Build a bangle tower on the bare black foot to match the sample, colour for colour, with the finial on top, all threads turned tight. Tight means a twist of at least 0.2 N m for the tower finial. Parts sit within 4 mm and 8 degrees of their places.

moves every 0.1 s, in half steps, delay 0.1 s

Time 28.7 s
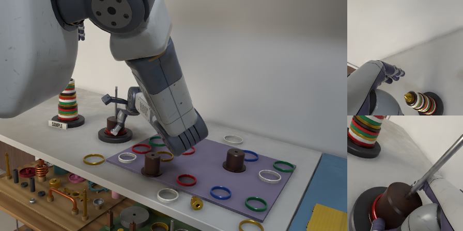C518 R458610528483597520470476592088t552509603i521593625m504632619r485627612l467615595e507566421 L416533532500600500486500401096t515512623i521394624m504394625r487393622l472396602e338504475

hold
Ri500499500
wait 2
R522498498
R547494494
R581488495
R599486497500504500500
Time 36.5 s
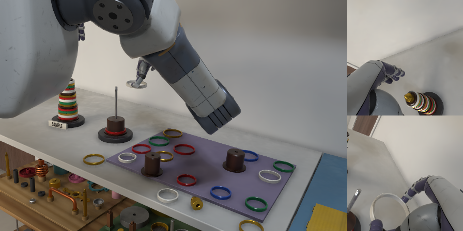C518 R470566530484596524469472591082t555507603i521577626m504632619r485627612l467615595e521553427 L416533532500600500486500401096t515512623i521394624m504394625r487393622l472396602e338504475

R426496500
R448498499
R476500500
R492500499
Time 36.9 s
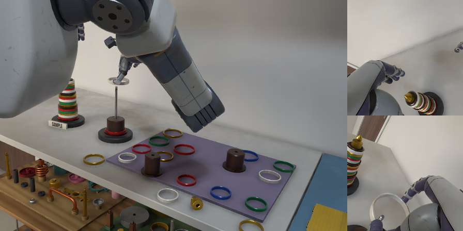C518 R459565530483596524468472591082t555507603i521577626m504632619r485627612l467615595e516554430 L416533532500600500486500401096t515512623i521394624m504394625r487393622l472396602e338504475

hold
hold
hold
R500524500
R498552500
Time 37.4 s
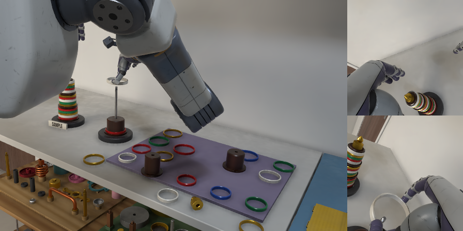C518 R459566530483596524469472591082t555507603i521577626m504632619r485627612l467615595e515555430 L416533532500600500486500401096t515512623i521394624m504394625r487393622l472396602e338504475

R498588498498500498500
R498606498498500496500
R496614498496500496500
R496606498
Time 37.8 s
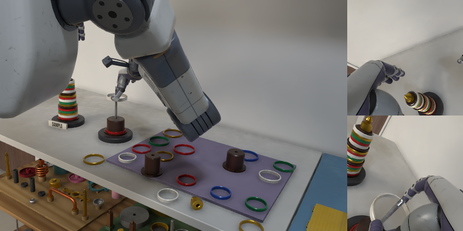C518 R459583530485596523468473591082t555507603i521577626m504632619r485627612l467615595e513558426 L416533532500600500486500401096t515512623i521394624m504394625r487393622l472396602e338504475

R498584498
R500564500
R500554500
R500556500500500498500e492506495
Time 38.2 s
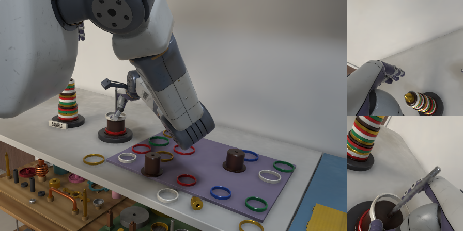C518 R458600529485596522468474591082t555507603i521577626m504632619r485627612l467615595e510563423 L416533532500600500486500401096t515512623i521394624m504394625r487393622l472396602e338504475

R500550500
R500540500
R500522500 L500500500
hold
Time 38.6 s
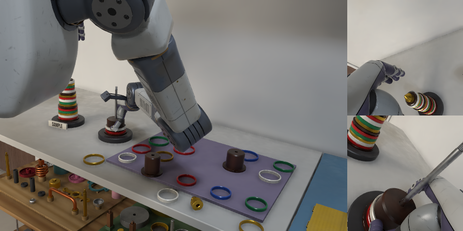C518 R458608529486597522468475591082t555507603i521577626m504632619r485627612l467615595e509564423 L416533532500600500486500401096t515512623i521394624m504394625r487393622l472396602e338504475

hold
Rt500501500i500508500
R500502500i499510500
Ri499510500
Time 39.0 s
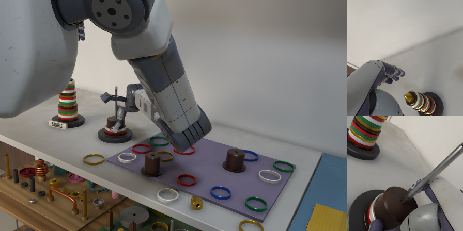C518 R458608529486597522468475591085t555507603i520583626m504632619r485627612l467615595e508564423 L416533532500600500486500401096t515512623i521394624m504394625r487393622l472396602e338504475

Rt500499500i500510499
Rt500499500i501507500
R500500500i501503500
hold
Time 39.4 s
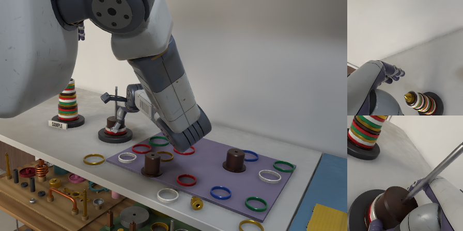C518 R458608529486597522468475591089t555507603i521592626m504632619r485627612l467615595e508564423 L416533532500600500486500401096t515512623i521394624m504394625r487393622l472396602e338504475

Rt500501500
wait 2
R516498499
R534494497
R561488495
R575482497
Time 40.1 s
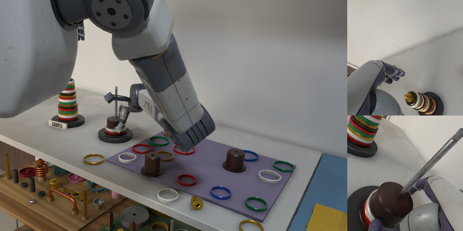C518 R464607529486597522468475591089t555507603i521592626m504632619r485627612l467615595e512563421 L416533532500600500486500401096t515512623i521394624m504394625r487393622l472396602e338504475

R577476497
R564472498
R544476498
R530480501
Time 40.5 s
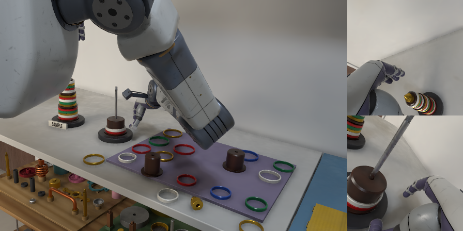C518 R476603528486597522468474591089t555507603i521592626m504632619r485627612l467615595e520559419 L416533532500600500486500401096t515512623i521394624m504394625r487393622l472396602e338504475

hold
R506496501
hold
hold
Rt473503506i494492491m499447504r502450507l505463513
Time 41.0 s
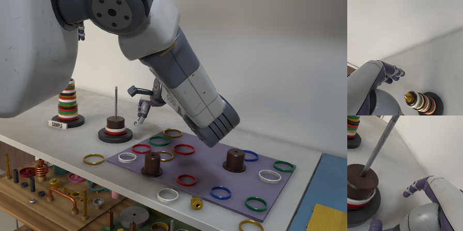C518 R479601528486597522468475591089t555507603i521592626m504632619r485627612l467615595e523558419 L416533532500600500486500401096t515512623i521394624m504394625r487393622l472396602e338504475

Rt460507506i494488484m501415474r504416481l511431497
Rt467510503i496491495m502425451r504425448l512431463
Rt486516498i500490503m503467454l507464453
Rt497500500i500499495m501494482r501495476l501493470
